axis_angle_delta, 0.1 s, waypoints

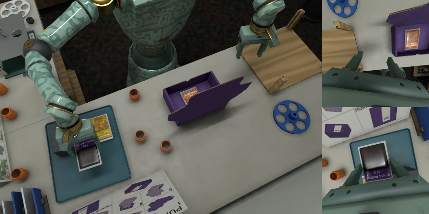R 585 -505 125, 41 -5 -91, -10 -99 1, 79. L 519 187 211, 14 0 -99, -36 -93 -6, 70. Camera 851 -346 907, -36 18 -92, 42 91 1

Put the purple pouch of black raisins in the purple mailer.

right position: -3.9 12.1 0.2; rotation: 0.64 0.51 -0.57 1.4; gripper: 7.8
left position: 0.1 0.0 -0.1; rotation: 0.72 -0.08 -0.69 0.2
